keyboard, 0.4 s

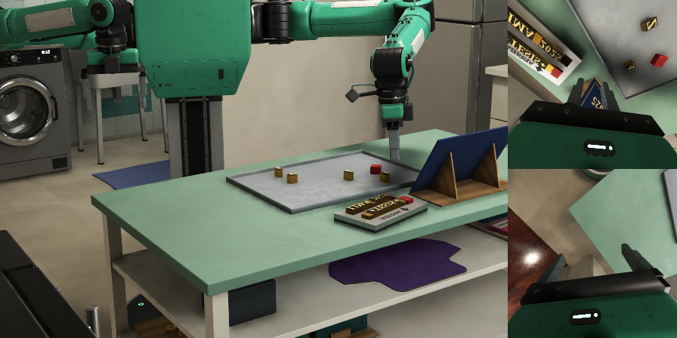R -319 351 1695, 0 100 0, 99 0 12, 110. L 317 484 1713, 8 100 -2, 21 1 98, 34. Base. Camera 1450, -1 29 96, 100 2 0

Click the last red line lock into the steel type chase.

L> a7 w71 i1 e39 j2
